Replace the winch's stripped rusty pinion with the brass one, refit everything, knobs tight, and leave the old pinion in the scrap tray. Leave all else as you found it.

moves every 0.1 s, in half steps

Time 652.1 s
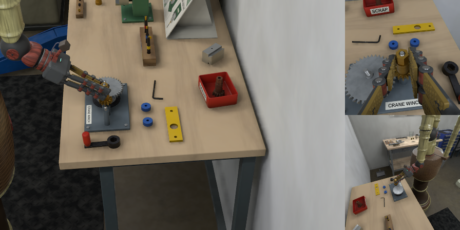C541 R451768586583555502503500400022e385626576

R497518497e520516521
Re514514513
hold
R497512497
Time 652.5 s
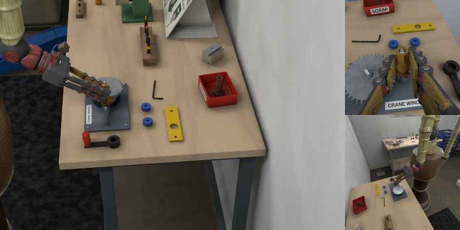C541 R450769586584555502503500400023e387627578

hold
R497504497
R497500497
R497494497499500502500
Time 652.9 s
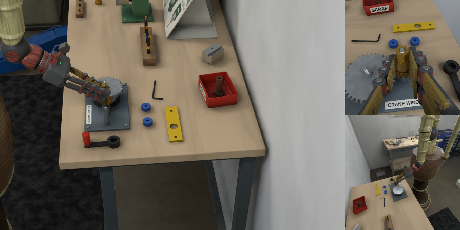C541 R450769586583556502503500400022e387627578

R497492497498506501500
R498492499499514498500
R498494499499520498500
R499496498499520498500
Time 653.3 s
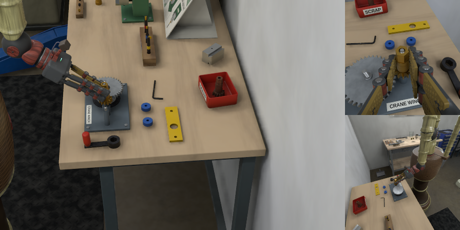C541 R450769587583555493492499400022e386627582

R499496498499518498500
R499496498501514496500
hold
hold
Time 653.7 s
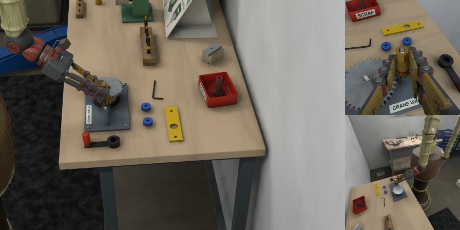C541 R450769587583554486484499401022e385628585

R499494496500500500500
hold
hold
R499502498
